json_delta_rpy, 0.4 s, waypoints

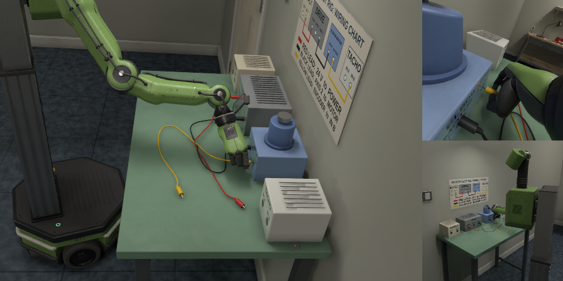R 485 -671 34, 28 -15 -95, -22 -97 9, 2, tips 18 34 106, 19 58 107, 6 45 63, -10 43 56. Base. Camera -40 -1515 857, 35 72 -60, 92 -37 9

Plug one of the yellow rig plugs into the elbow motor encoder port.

{"arm": {"position": {"x": 5.9, "y": -0.5, "z": 0.2}, "rotation": {"roll": 0.7, "pitch": -0.2, "yaw": 0.0}, "grip": 0.00, "thumb": {"thumb_x": 3.0, "thumb_y": 16.0, "thumb_z": -8.0}, "index": {"index_x": 2.5, "index_y": -14.1, "index_z": -9.1}, "middle": {"middle_x": 0.0, "middle_y": -0.3, "middle_z": 0.6}, "ring": {"ring_x": 0.0, "ring_y": 0.0, "ring_z": -0.1}}}
